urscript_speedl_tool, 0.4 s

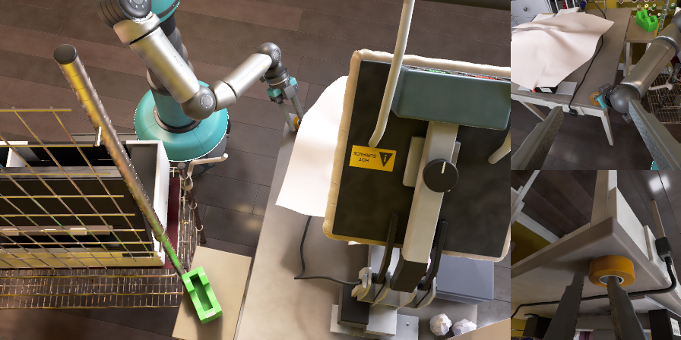R 134 1442 770, 39 74 -55, 81 1 58, 28. L 87 1122 1002, 14 60 -78, -99 9 -11, 80. Camera 2228, 1 92 39, 100 -1 0

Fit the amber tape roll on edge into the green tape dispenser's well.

speedl(in_tool([0.001, 0.001, 0.000, 0.00, 0.00, 0.00]), a=5) # right
rq_move(182) # right
speedl(in_tool([0.000, 0.000, 0.000, 0.00, 0.00, 0.00]), a=5) # left
rq_move(0) # left
